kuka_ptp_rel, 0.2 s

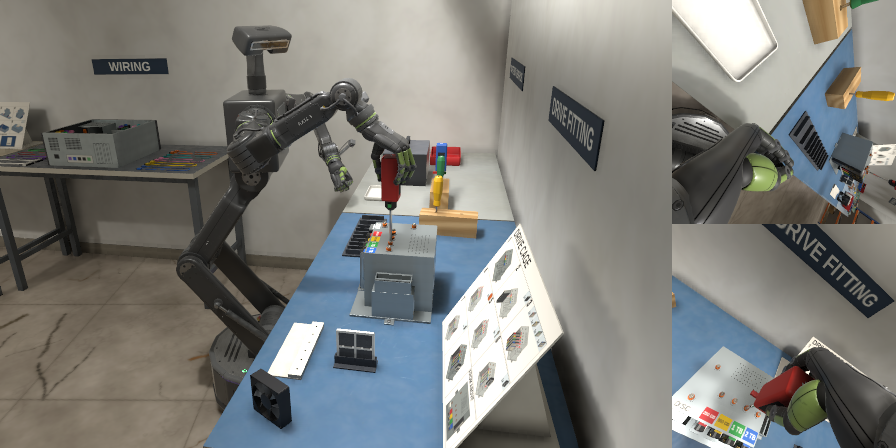R joints 77 83 -45 76 81 -84 1, 446 -600 332, 0 4 -100, 98 -19 -1, 35, tips 19 20 125, 20 71 125, 3 70 125, -13 61 121, -28 65 109. L joints 75 74 -123 131 -138 -2 -28, 307 94 112, -1 -100 4, -53 4 85, 0, tips 15 -44 124, 21 -54 126, 4 -51 125, -13 -51 121, -28 -53 109. Torso joints 422. Base. Camera 373 -1775 676, -5 93 -37, 100 4 -3

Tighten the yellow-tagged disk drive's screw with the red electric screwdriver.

R: PTP_REL {A1 3.16, A2 -0.82, A3 -2.24, A4 -3.17, A5 3.39, A6 -0.97, A7 -8.43}
R: GRIP(19.7)
R: SET_thumb({thumb_x -2.1, thumb_y -0.9, thumb_z 0.9})
R: SET_index({index_x -0.1, index_y -1.3, index_z -0.6})
R: SET_ring({ring_x -0.1, ring_y 3.9, ring_z 0.9})
L: PTP_REL {A1 0.20, A2 0.09, A3 -0.16, A4 0.07, A5 -0.84, A6 -0.03, A7 0.86}
